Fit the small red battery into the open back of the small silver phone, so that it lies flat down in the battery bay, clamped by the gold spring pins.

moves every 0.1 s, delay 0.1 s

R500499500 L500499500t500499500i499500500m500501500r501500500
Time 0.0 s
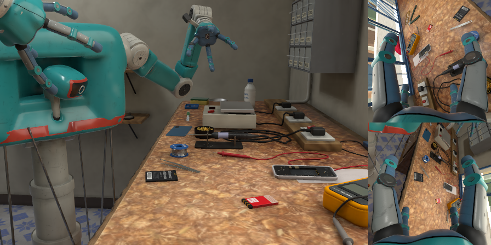C512 R448499398539550577591493459126t500427623i572500623m500572623r428500623e370517362 L522502519513555418401514493126t500573623i573500623m500427623r427500623e493534591

L505500497500499501500t500491500i491500500m500509500r509500500
L513500491501497502500t500488500i488500500m500512500r512500500
L524501483502495504500t500489500i489500500m500511500r511500500
L532503477502494506500t500498501i495500501m500505501r505500501
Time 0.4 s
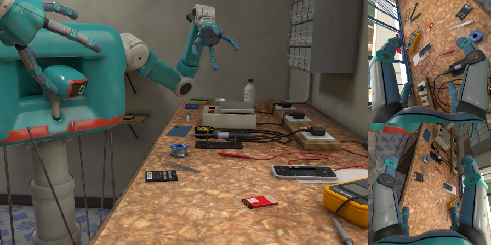C512 R448499398539550577591493459126t500427623i572500623m500572623r428500623e370517362 L528502515515557419401510489109t500561623i561500623m500439623r439500623e497531591

L535505470502493506500t500489502i481500502m500519502r519500502
R499499501 L534507464502492506500t500501499i499500499m500501499r501500499
L531509459503491506500t500501498
L527511457503492506500t500499499i498500499m500502499r502500499
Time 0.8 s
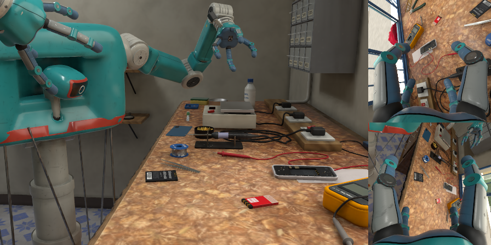C512 R448499398539550577591493459126t500427623i572500623m500572623r428500623e370517362 L543506500517562424402501479101t500559624i555500624m500445624r445500624e507521587

L520514454502492506500t500500499i504500499m500496499r496500499e522468488
L513516452502492506500e521466487
L506518451502492506500t500502500e521462483
L501519450502492506500i502500500m500498500r498500500e520455480
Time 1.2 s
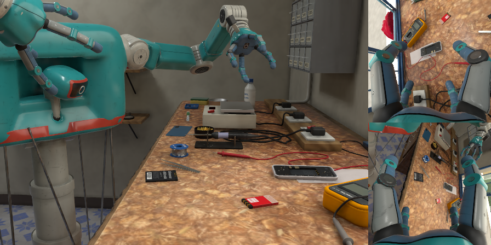C512 R448499398539550577591493458126t500427623i572500623m500572623r428500623e370517362 L549513480520567429406493468103t500559623i558500623m500442623r442500623e517505581

L498516460501494505500e514454481
L496512473501496504500e508462485
L495509482500496503500e504469487
L495508484500497503500e504475488
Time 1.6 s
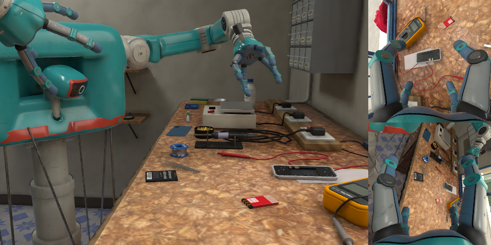C512 R448499398539550577591493459126t500427623i572500623m500572623r428500623e370517362 L548520466521570432409488460105t500559623i559500623m500441623r441500623e521488573

L496508485501497503500e509492485
L495509483501496503500e516521483
L489516473502494506500e525545471
Re501500500 L484520463502491508500e528551454
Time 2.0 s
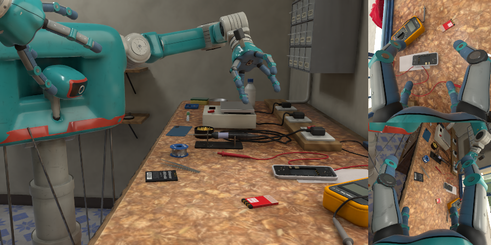C512 R448499398539550577591493459126t500427623i572500623m500572623r428500623e370517362 L545525457520573435413483454105t500559623i559500623m500441623r441500623e528495564

L480519456503489509500
L480518455504489509500
L488516454504489510500
L497515452503489510500
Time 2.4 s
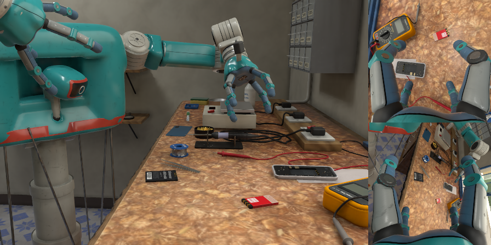C512 R448499398539550577591493459126t500427623i572500623m500572623r428500623e370517362 L538534437520579442424475440105t500559623i559500623m500441623r441500623e537511538

L503518452503489509500
L505522453503490508500
L505525455503491508500
L505526457503491508500
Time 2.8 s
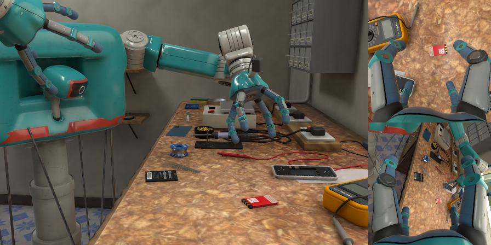C512 R448499398539550577591493459126t500427623i572500623m500572623r428500623e370517362 L539544416517585450438470428105t500559623i559500623m500441623r441500623e535518514

L505524460502491507500
L504521465502492506500
L503516473501494505500
L502510482501496503500
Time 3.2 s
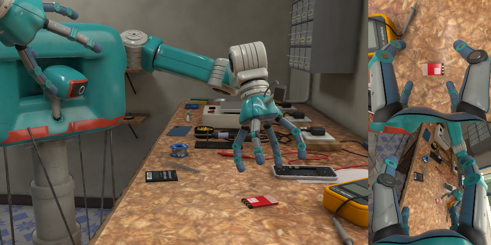C512 R448499398539550577591493459126t500427623i572500623m500572623r428500623e370517362 L541553401514588455450467420105t500559623i559500623m500441623r441500623e530520497

L501504492
hold
hold
hold
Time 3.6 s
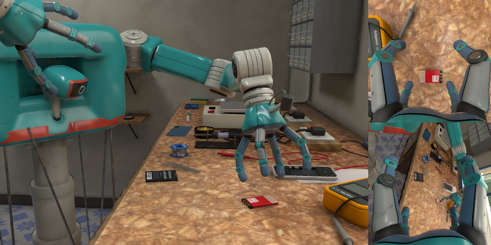C512 R448499398539550577591493459126t500427623i572500623m500572623r428500623e370517362 L541555398514589456451467419105t500559623i559500623m500441623r441500623e529520494

hold
hold
L500497501
hold
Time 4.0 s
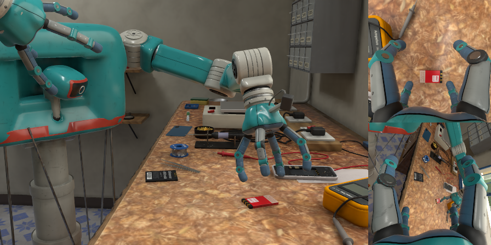C512 R448499398539550577591493459126t500427623i572500623m500572623r428500623e370517362 L541555398514588456451467419105t500559623i559500623m500441623r441500623e529520494

L499497501
hold
hold
L499500501
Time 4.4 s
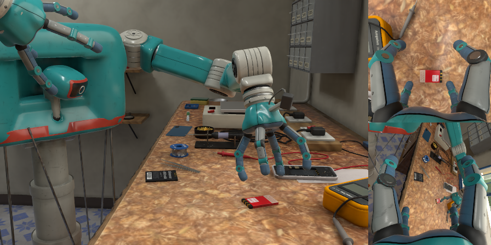C512 R448499398539550577591493459126t500427623i572500623m500572623r428500623e370517362 L541554399514588456451467419105t500559623i559500623m500441623r441500623e529520494

L498507501500501500500
L497516502
L496521502500502500500
L496521502
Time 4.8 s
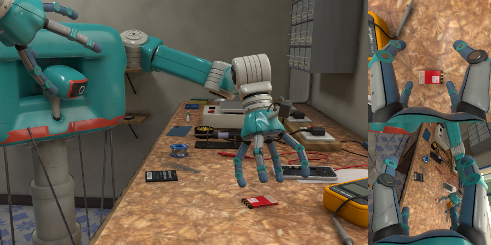C512 R448499398539550577591493459126t500427623i572500623m500572623r428500623e370517362 L540561399513589455450467420105t500559623i559500623m500441623r441500623e528523495

L497515501
L499509501
L499507501
L499506501
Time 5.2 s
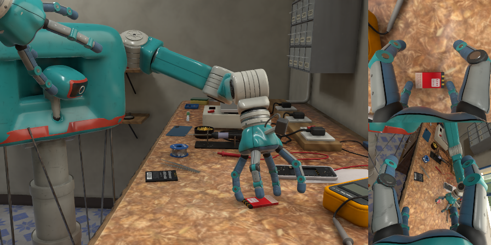C512 R448499398539550577591493459126t500427623i572500623m500572623r428500623e370517362 L539566399513588455449467420105t500559623i559500623m500441623r441500623e528526496

L500503501
hold
hold
L499501501t500494500i496500500m500504500r504500500
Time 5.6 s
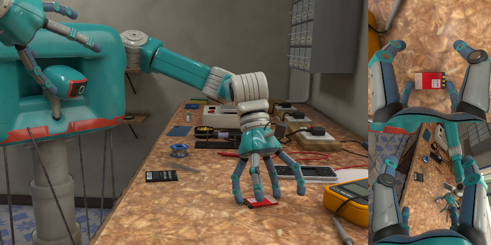C512 R448499398539550577591493459126t500427623i572500623m500572623r428500623e370517362 L540567399513589455449468420104t500559623i559500623m500442623r441500623e527526496

L499501502t500487500i488500500m500512500r512500500
Li488500500r512500500
L499500502t500499500i496500500m500505500r504500500
L499500503t500499500i495500500m500507500r506500500
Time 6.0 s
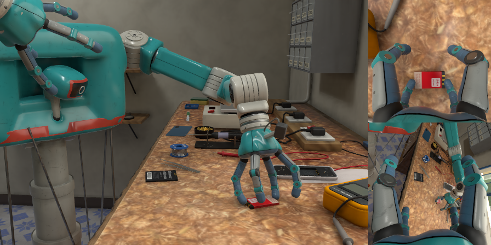C512 R448499398539550577591493459126t500427623i572500623m500572623r428500623e370517362 L539568399513589455449467420086t500548623i548500623m500449623r449500623e528527496

L499500503t500496500i493500500m500510500r509500500
hold
Lt500494499i493500499m500512499r511500499
L499501501t500501500i503500500m500501500r502500500
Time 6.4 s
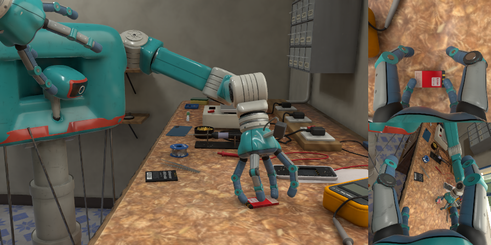C512 R448499398539550577591493459126t500427623i572500623m500572623r428500623e370517362 L539568400513588455449467420078t500544623i542500623m500453623r452500623e528527497

Lr503500500
Lm500502500
L499500501r504500500
L499495501
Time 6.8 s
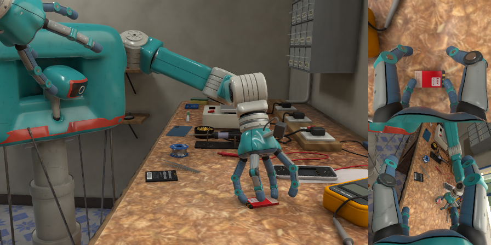C512 R448499398539550577591493459126t500427623i572500623m500572623r428500623e370517362 L539568400513588455449467420080t500546623i546500623m500452623r452500623e528527497

L499489501
L499484500m500503501r505500500
R499498501 L499484501
L500490501m500504500r505500500
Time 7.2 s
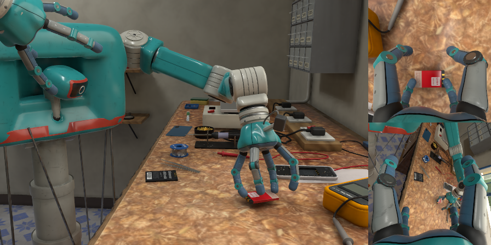C512 R448499398539550577591493459126t500427623i572500623m500572623r428500623e370517362 L539563400513589455449467420081t500546623i546500623m500452624r453500623e529524497

L500495500m500505500
Lr505500500
hold
Lm500506500
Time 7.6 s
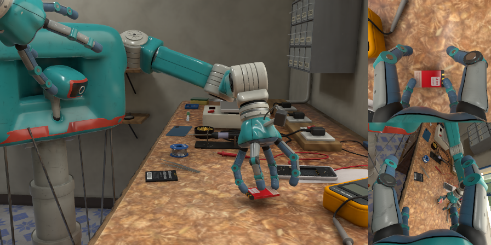C512 R448499398539550577591493459126t500427623i572500623m500572623r428500623e370517362 L539562400513588455449467420081t500546623i546500623m500452624r453500623e529524497

L500498502500499500500m500506499r506500500
L501499503500495500500m500507499
L502499505500490500500
L503499506500486500500
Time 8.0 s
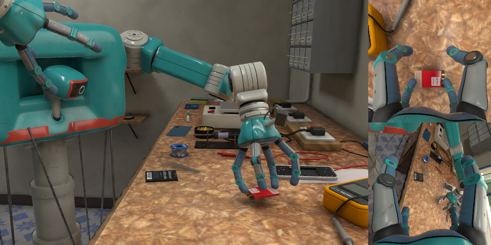C512 R448499398539550577591493459126t500427623i572500623m500572623r428500623e370517362 L540562401516588456456467417081t500546623i546500623m500452623r452500623e529524497

L504499507500483500500e498505500
L505499508500482500500m500507499r507500499e497506499
L505499508500481500500m500508499r508500499
L504499508500481499500
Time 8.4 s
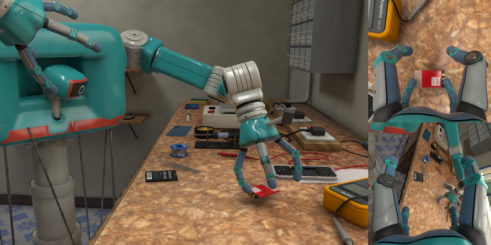C512 R448499398539550577591493459126t500427623i572500623m500572623r428500623e370517362 L543562404527588462480467408081t500546623i546500623m500452623r452500623e528526497

L503500508500481499500
L503500509500481500500m500509500r509500499
L504499509501481500500
L504499509501481500500
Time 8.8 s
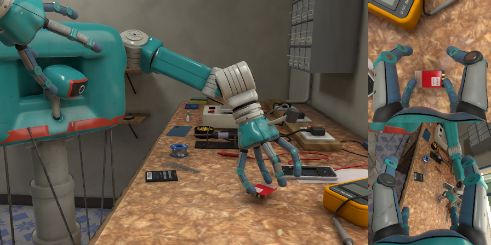C512 R448499398539550577591493459126t500427623i572500623m500572623r428500623e370517362 L545563408537588471506467406081t500546623i546500623m500452623r452500623e527527496

L503499509500481500500m500510499r509500499
L503499509500481500500r510500499
L503499509500481500500m500511499
L503499509500481500500e499496494
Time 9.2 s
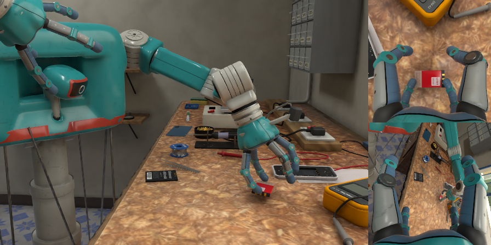C512 R448499398539550577591493459126t500427623i572500623m500572623r428500623e370517362 L547563412544588483533467412081t500546623i546500623m500452623r452500623e526527493

L502499510500481500500e502490495
L502498510501481500500m500512499r511500499e503486495
L502499510501482500500e501489494
L501498509500483500500e501490495
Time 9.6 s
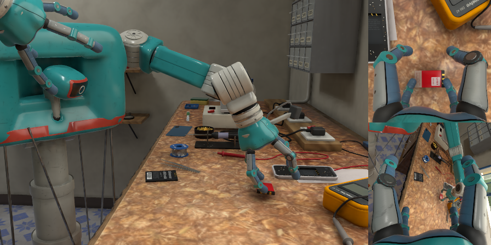C512 R448499398539550577591493459126t500427623i572500623m500572623r428500623e370517362 L548563416547588496556467424081t500546623i546500623m500452623r452500623e526523491

L501499507500485500500r512500499e500492495
L501499506500489500500m500513499e500494496
L499501504500493500500e500496498
L500504502e500498499
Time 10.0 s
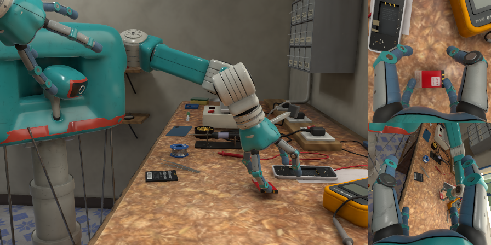C512 R448499398539550577591493459126t500427623i572500623m500572623r428500623e370517362 L549564418547588504569467436081t500546623i546500623m500452623r452500623e527520489

L500507501m500514499r513500499e500500499
L499507501
L499505501t500509500i509500500m500505500r504500501
Lt500517500i518500500m500494502r493500502
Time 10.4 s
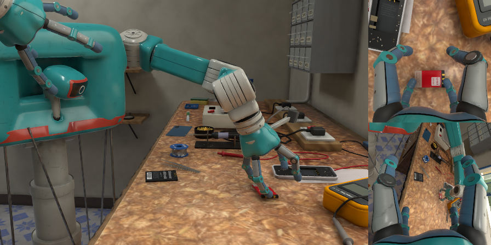C512 R448499398539550577591493459126t500427623i572500623m500572623r428500623e370517362 L549567418547588505569467436083t500548624i548500623m500452623r452500623e527520489

Li517500500m500489502r489500502
Lt500511500m500486501r486500501
Lm500487499r487500499
Lt500502500m500487498r488500498
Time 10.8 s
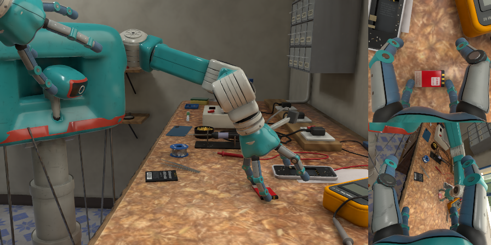C512 R448499398539550577591493459126t500427623i572500623m500572623r428500623e370517362 L549567418547588504569466436108t500565624i564500623m500443625r442500625e527520489

Lm500488497r489500497
Lm500489497r491500497
Lm500489497
Lm500490497r495500498
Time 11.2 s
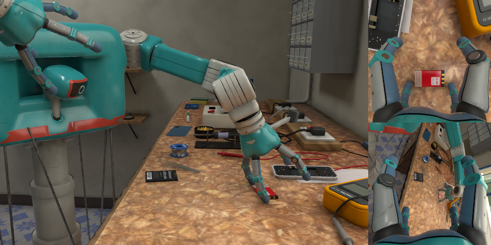C512 R448499398539550577591493459126t500427623i572500623m500572623r428500623e370517362 L549566418547588505569467436115t500565624i564500623m500437624r433500623e527520489

hold
Lm500491497r499500499
hold
Lr501500501
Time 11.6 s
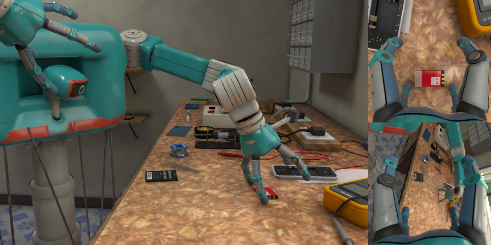C512 R448499398539550577591493459126t500427623i572500623m500572623r428500623e370517362 L549566418547588505569467436118t500565624i564500623m500434623r431500622e527520489

Lr503500501
Lm500494498r504500501
L499501502m500496499r504500501
L500500502m500497499r504500501
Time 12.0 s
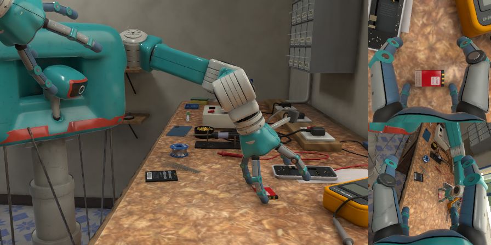C512 R448499398539550577591493459126t500427623i572500623m500572623r428500623e370517362 L549566418546588505569467436120t500565624i564500623m500432622r434500623e527520489

L500499501r502500500
L500498501m500498499r501500500
L499497501m500499500
Lm500502501
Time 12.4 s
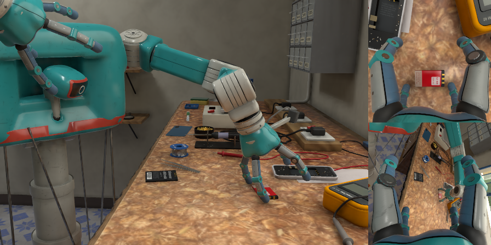C512 R448499398539550577591493459126t500427623i572500623m500572623r428500623e370517362 L549566418547588505569467436122t500565624i564500623m500430622r436500623e527520489

Lm500504501
Lm500504501
Lm500503501
L500494501t500492500i492500500m500509501r509500500
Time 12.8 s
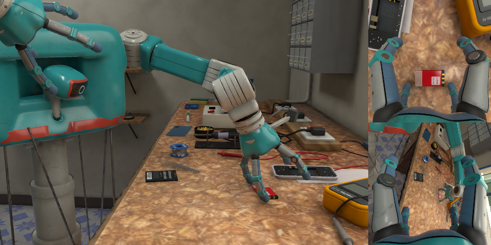C512 R448499398539550577591493459126t500427623i572500623m500572623r428500623e370517362 L549566418547588505569467436118t500565624i564500623m500434623r436500623e527520489

L500485501500501500500t500489499i489500499m500513500r512500500
L499483500500504500500t500490500i489500500m500512500r512500500
L499490499500509500500t500493500i489500500m500512500r512500500
L500496498500514500500t500495500i488500500m500512500r512500500
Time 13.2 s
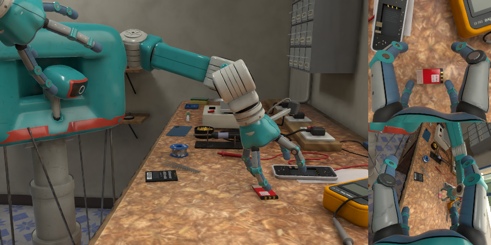C512 R448499398539550577591493459126t500427623i572500623m500572623r428500623e370517362 L549561418547588502565467431092t500553623i552500623m500448623r449500623e528517490

L501498498500517500500t500495500i488500500m500512500r512500500
L500499498499518500500t500494500i495500500m500505500r505500500
L500499498499518500500t500492500i495500500m500505500r504500500
L499498498500519500500t500492500i496500500m500504500
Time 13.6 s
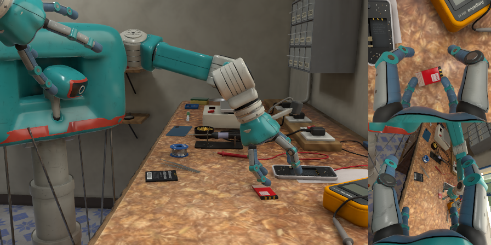C512 R448499398539550577591493459126t500427623i572500623m500572623r428500623e370517362 L549561416546588489544467417075t500546623i542500623m500458623r459500623e530517495

L499498498500519500500t500501500r504500500
L499499498500518500500t500497500i490500499m500510499r510500499
L498499498500518500500t500498500i498500500m500502500r502500500
L498498498499518500500t500492499i493500499m500507499r506500499
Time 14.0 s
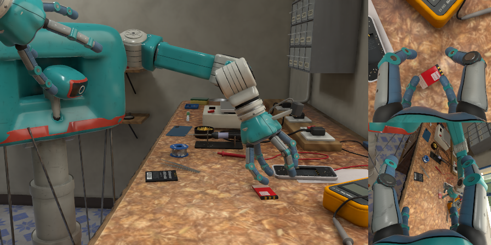C512 R448499398539550577591493459126t500427623i572500623m500572623r428500623e370517362 L548562415541588477519467408064t500542623i535500623m500465623r465500623e532516500

L498498498499518500500t500497499i504500500m500496500r496500500
L497499499500519500500t500499500
L497499499500518500500
L497498499499518500500
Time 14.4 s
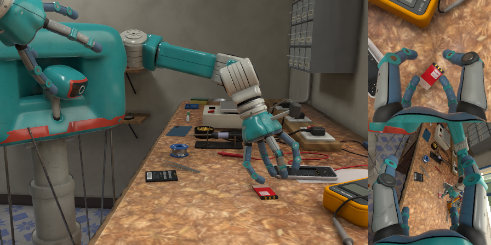C512 R448499398539550577591493459126t500427623i572500623m500572623r428500623e370517362 L547562414533588467493467406064t500539623i538500623m500462623r462500623e534515505

L497498500499518500500
L496499500500519500500
L496499500500519500500
L496498501500518500500
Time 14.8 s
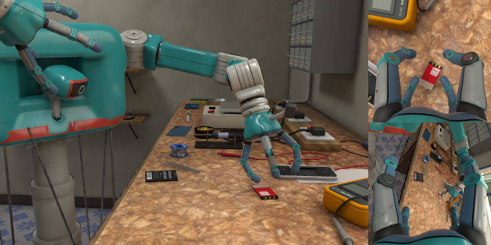C512 R448499398539550577591493459126t500427623i572500623m500572623r428500623e370517362 L546562413523588459467467411065t500539623i539500623m500461623r462500623e535515509

L496498501500518500500
L496498501499518500500
L496499501499516500500
L496499502500513500500
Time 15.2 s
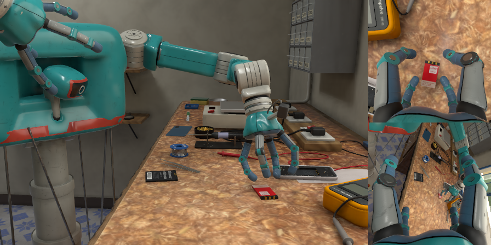C512 R448499398539550577591493459126t500427623i572500623m500572623r428500623e370517362 L544562413511588454446467423065t500539623i539500623m500461623r462500623e536515511

L497498501500510500500
L499498501500506500500
hold
L499499501500501500500
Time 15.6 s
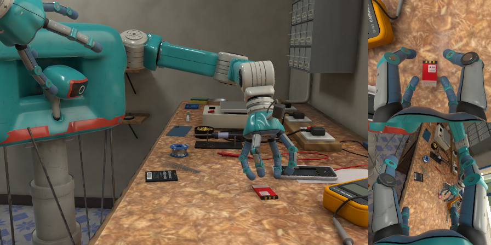C512 R448499398539550577591493459126t500427623i572500623m500572623r428500623e370517362 L543562413506588453438467429065t500539623i539500623m500461623r462500623e536514512

hold
hold
L499506501500502500500
L499512501500503500500
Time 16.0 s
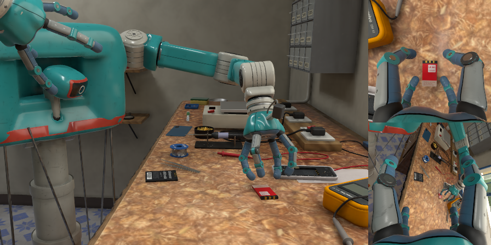C512 R448499398539550577591493459126t500427623i572500623m500572623r428500623e370517362 L543563413506588453437467430065t500539623i539500623m500461623r462500623e536515512

L499513501500502500500
L499509500500501500500
L499507500500501500500
L499505501
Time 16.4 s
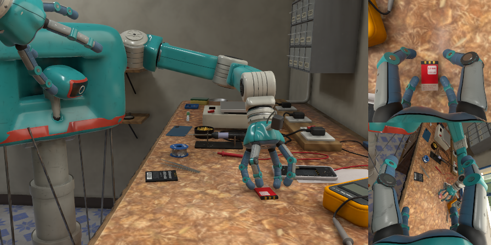C512 R448499398539550577591493459126t500427623i572500623m500572623r428500623e370517362 L543568413504588453435467431065t500539623i539500623m500461623r462500623e535518511

L499503501
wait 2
L499500501
L499501501m500499501
hold
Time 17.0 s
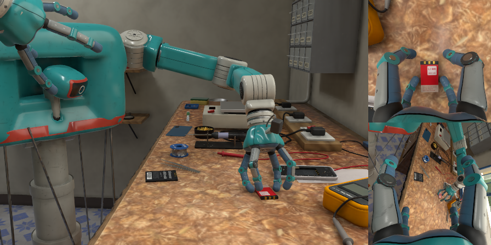C512 R448499398539550577591493459126t500427623i572500623m500572623r428500623e370517362 L543569413504588453435467432064t500539623i539500623m500462623r462500623e535518511

hold
L499501501t500491500i492500501m500508501r508500501
L499501502t500488500i488500500m500511500r512500500
L499502503t500492500i491500500m500508500r508500500
Lt500496498i493500498m500507498r507500498
L500501503t500492497i488500496m500514496r514500496
